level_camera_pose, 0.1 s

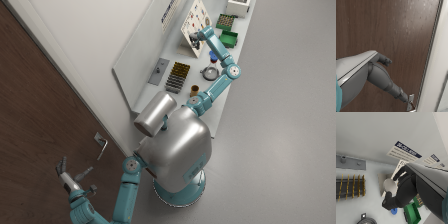R 124 1191 1110, 0 100 0, -44 0 90, 25, tips 16 19 107, 17 74 108, 7 44 65. L -431 934 228, 3 56 83, 90 34 -26, 96, tips 15 12 123, 21 -106 124, 4 -106 125. Base. Camera 2262, -4 89 45, 100 5 0
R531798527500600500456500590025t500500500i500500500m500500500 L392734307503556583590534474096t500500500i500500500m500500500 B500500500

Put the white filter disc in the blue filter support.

R544795523500600500444500583010t501504499i501496499
